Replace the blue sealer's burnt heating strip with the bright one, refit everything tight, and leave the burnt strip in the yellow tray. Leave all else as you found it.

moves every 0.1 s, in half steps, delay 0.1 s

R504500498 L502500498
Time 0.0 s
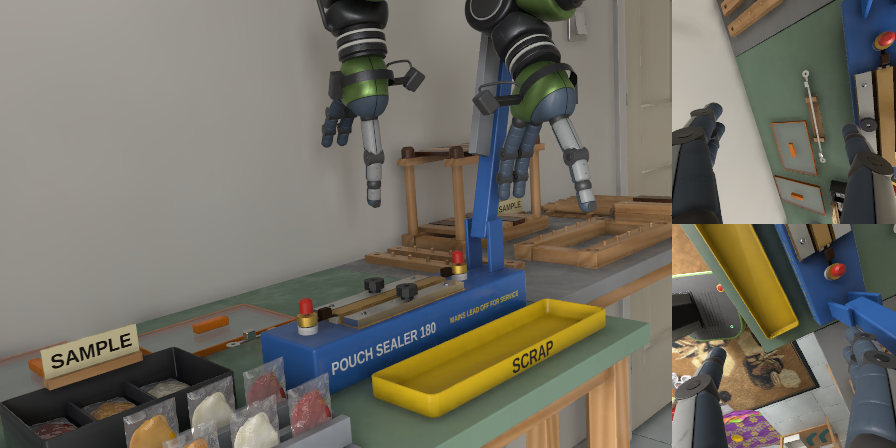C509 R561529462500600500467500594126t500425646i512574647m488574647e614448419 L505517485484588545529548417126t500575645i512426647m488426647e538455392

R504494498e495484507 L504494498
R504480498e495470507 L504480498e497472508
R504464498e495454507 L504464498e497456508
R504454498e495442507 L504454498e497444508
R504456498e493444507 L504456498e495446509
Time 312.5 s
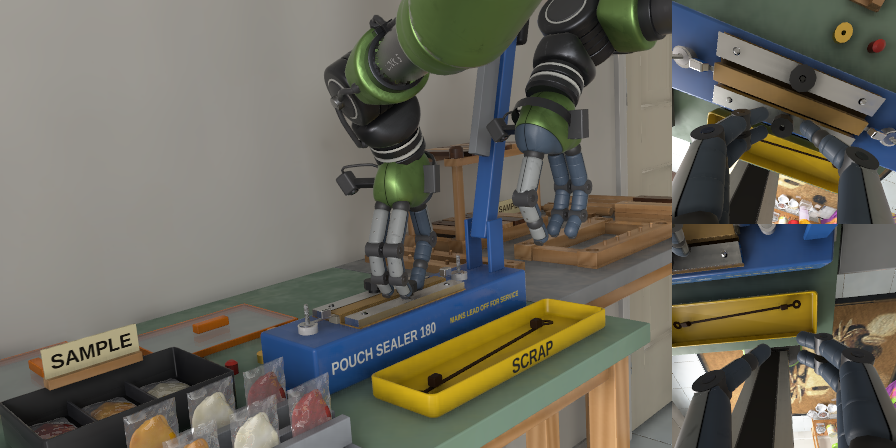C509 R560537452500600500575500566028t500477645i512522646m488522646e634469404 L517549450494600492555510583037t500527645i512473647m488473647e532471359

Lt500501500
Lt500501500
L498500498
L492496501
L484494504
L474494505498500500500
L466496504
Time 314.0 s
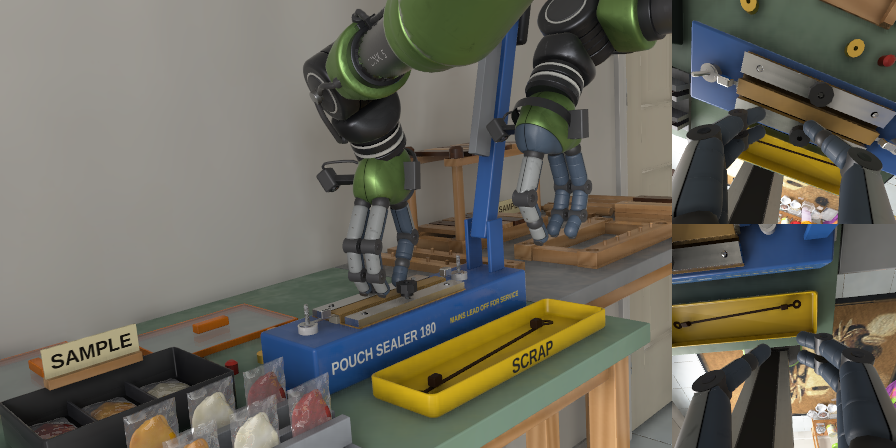C509 R560537451500600500575500566028t500477645i512522646m488522646e634469404 L512547448493599491554512583042t500531646i512472647m488472647e531471358

L536504461t500496499
L531504472t500494499
L513502510t500493499
L491502545t500495499
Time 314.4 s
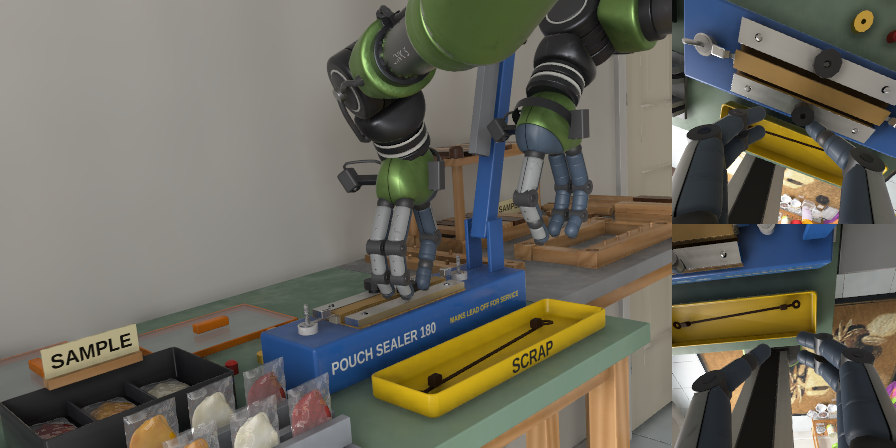C509 R560537452500600500575500566028t500477645i512522646m488522646e634468404 L518547443493599490554512583043t500532646i512472647m488472647e533471353

L458502550t500499500
L435504528t500501500
L448502500
L476502483
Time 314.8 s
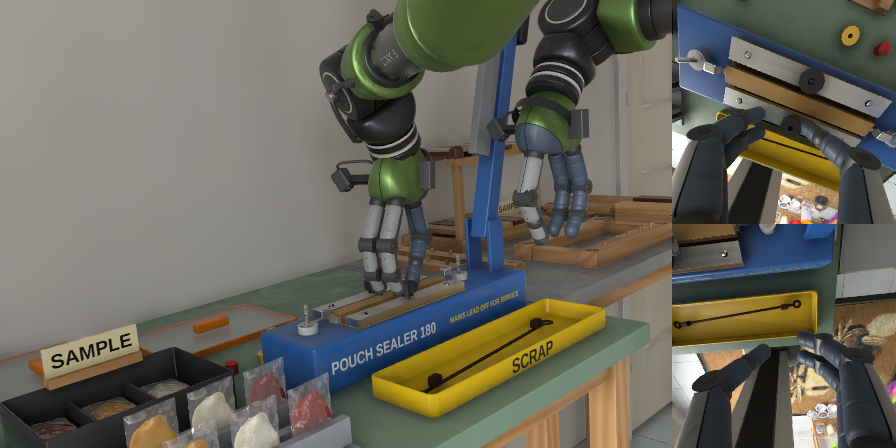C509 R560537451500600500575500566028t500477645i512522646m488522646e634469404 L514547449494599490555512583039t500528645i512472647m488472647e531470359

L514500480
L536500483
L541502477
L540504463t500498500
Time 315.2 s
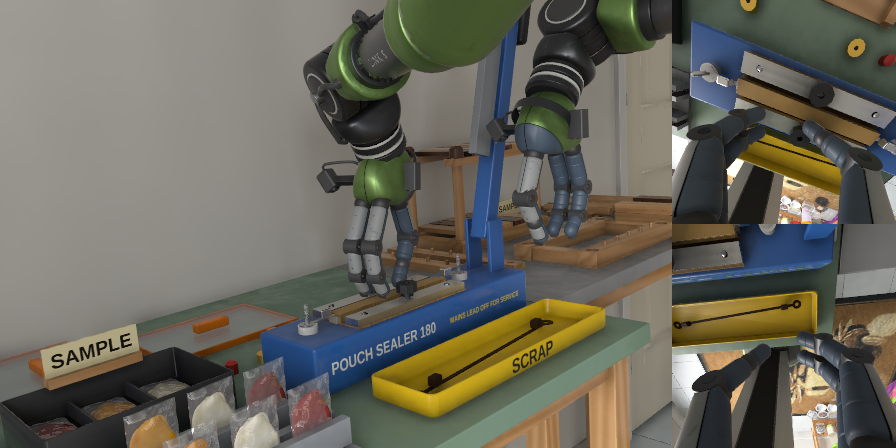C509 R560537451500600500575500566028t500477645i512522646m488522646e634468404 L512547448493599491554512583042t500531646i512472647m488472647e531471358

L536504461t500496500
L531504472t500494500
L513502510t500492499
L491502545
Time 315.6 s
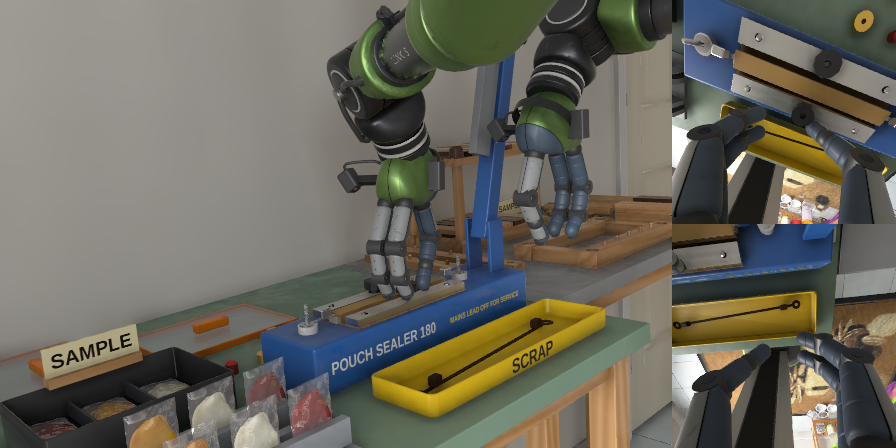C509 R560537452500600500575500566028t500477645i512522646m488522646e634468404 L518547443493599490554512583043t500532646i512472647m488472647e533471353

L458502550t500499500
L435502530t500501500
L448502500t500502500
L476502483
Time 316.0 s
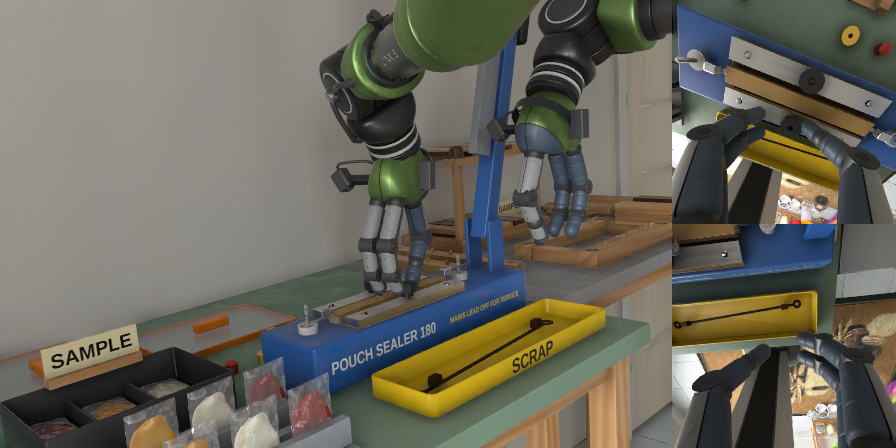C509 R560537451500600500575500566028t500477645i512522646m488522646e634469404 L514547449494599490555512583039t500528646i512472647m488472647e531470359

L514500480
L536502483
L541502477
L538504463
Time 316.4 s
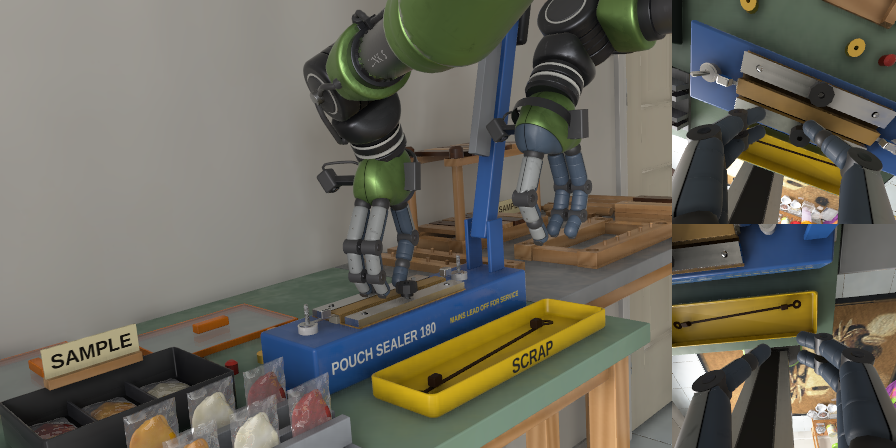C509 R560537451500600500575500566028t500477645i512522646m488522646e634468404 L512547448493599491554512583043t500531646i512472647m488472647e531471358

L536504461t500495500
L531504472t500493499
L513502510t500492499
L491502545t500494499
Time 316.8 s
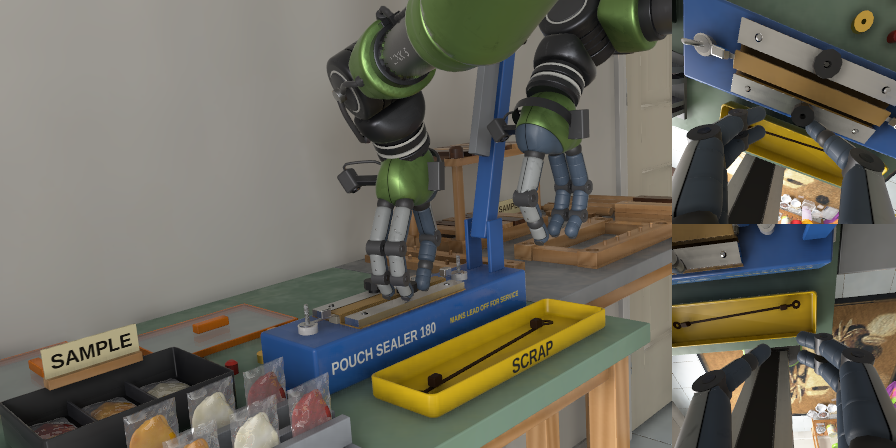C509 R560537452500600500575500566028t500477645i512522646m488522646e634468404 L518547443493599490554512583043t500532646i512472647m488472647e533471353

L458502550t500499500
L435502530t500501500
L448502500t500502500
L476502483
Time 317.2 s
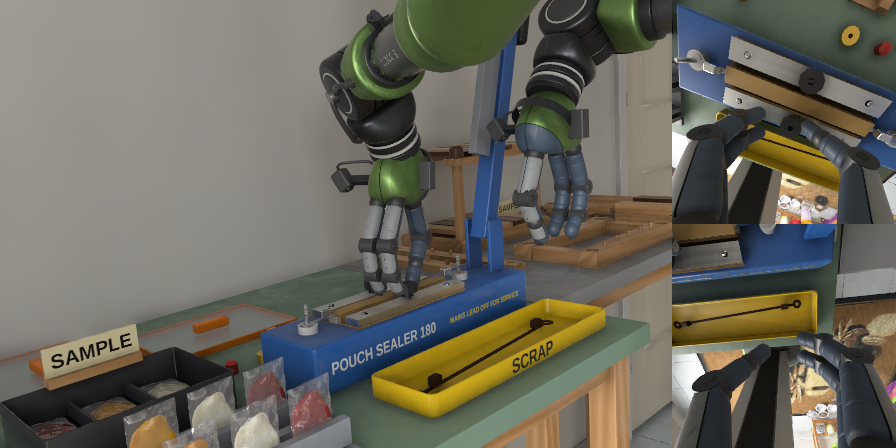C509 R560537451500600500575500566028t500477645i512522646m488522646e634469404 L514548449493599490555512583039t500528645i512472647m488472647e531470359

L514500480
L536500483
L541502477
L540504463
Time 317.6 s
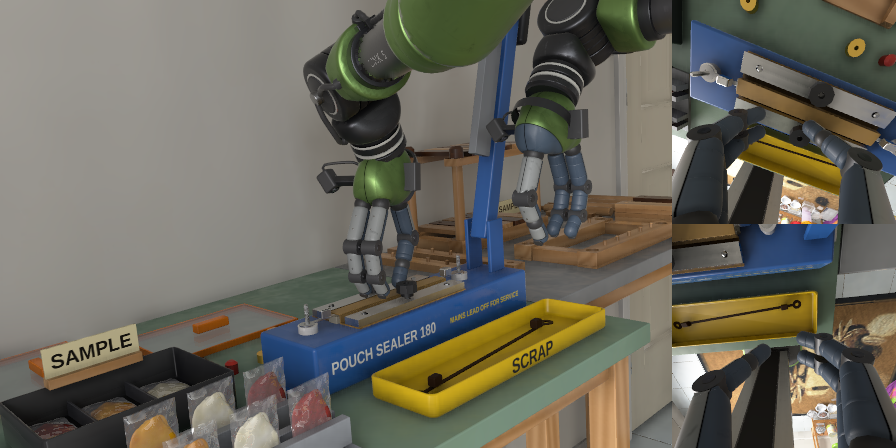C509 R560537451500600500575500566028t500477645i512522646m488522646e634468404 L512547448493599491554512583042t500531646i512472647m488472647e531471358

L536504461t500496500
L531504472t500494500
L513502510t500492499
L491502545
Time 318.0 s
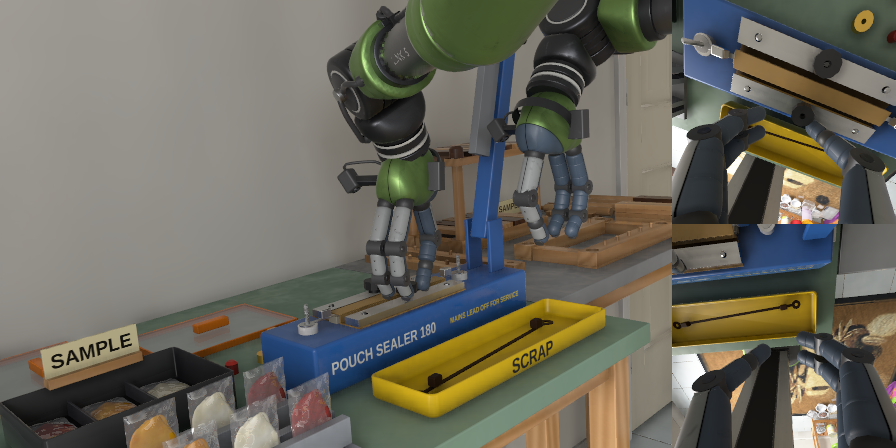C509 R560537452500600500575500566028t500477645i512522646m488522646e634468404 L518547443493599490554512583043t500532646i512472647m488472647e533471353

L458502550t500499500
L435502530t500501500
L441502509t500502500
hold
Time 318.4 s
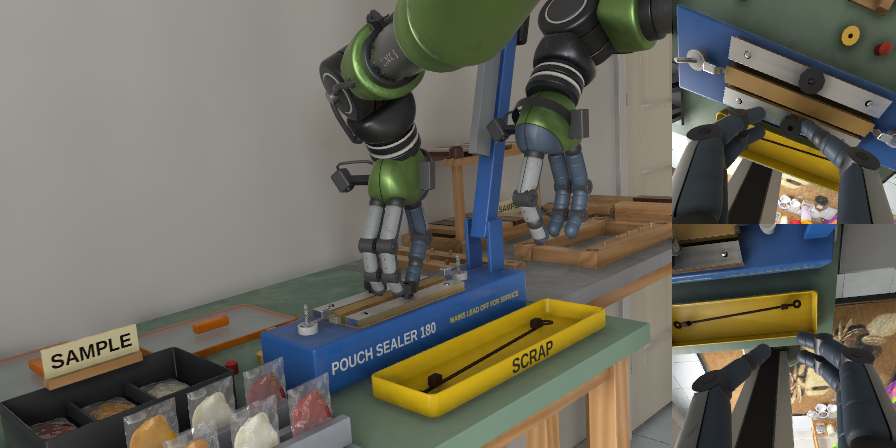C509 R560537451500600500575500566028t500477645i512522646m488522646e634469404 L514548449494599490555512583039t500528646i512472647m488472647e531470359

L483500496
hold
hold
hold
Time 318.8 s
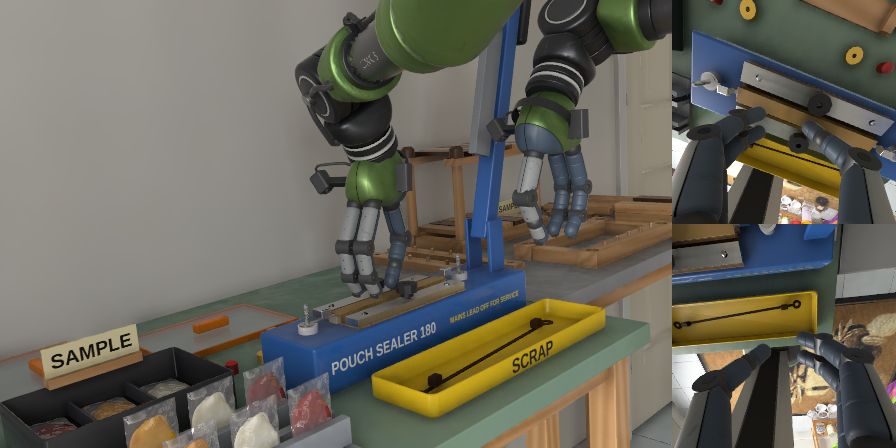C509 R560537451500600500575500566028t500477645i512522646m488522646e634468404 L509548449494599490555512583040t500529645i512472647m488472647e530470360

L507502491
L516502484
L530502482
L540502485
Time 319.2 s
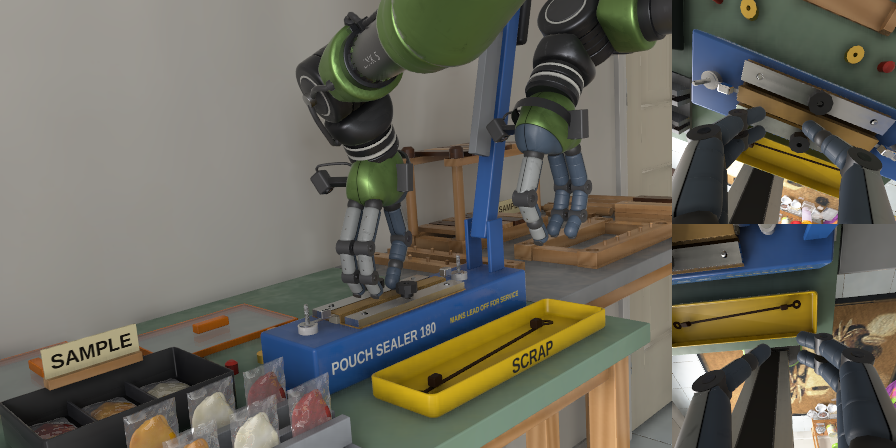C509 R560537452500600500575500566028t500477645i512522646m488522646e634469404 L510548448494599490555512583040t500529645i512472647m488472647e531470360

L541502477
L540504463
L536504461t500496500
L531504472t500494500
